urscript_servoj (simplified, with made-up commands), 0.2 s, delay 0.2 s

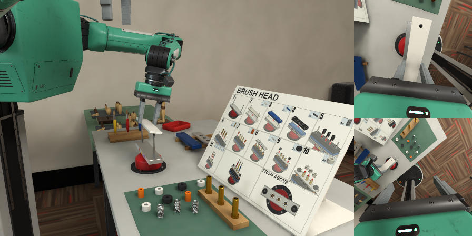R joints 98 38 -59 123 -63 115 -87, 396 -153 453, 0 0 -100, 0 -100 0, 110. L joints 82 36 -95 124 90 -79 26, 395 79 154, -19 -11 -98, -85 -47 22, 39. Torso joints 685. Base. Camera 632 -796 381, -15 96 -24, 99 15 -1
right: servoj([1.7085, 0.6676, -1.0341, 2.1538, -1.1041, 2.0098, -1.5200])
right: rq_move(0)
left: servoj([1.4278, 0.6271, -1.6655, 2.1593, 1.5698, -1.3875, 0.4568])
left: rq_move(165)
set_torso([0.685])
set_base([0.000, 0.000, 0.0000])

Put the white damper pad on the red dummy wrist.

left: servoj([1.4181, 0.6255, -1.6720, 2.1596, 1.5565, -1.3812, 0.4596])
left: rq_move(188)
set_base([0.000, 0.000, -0.0002])
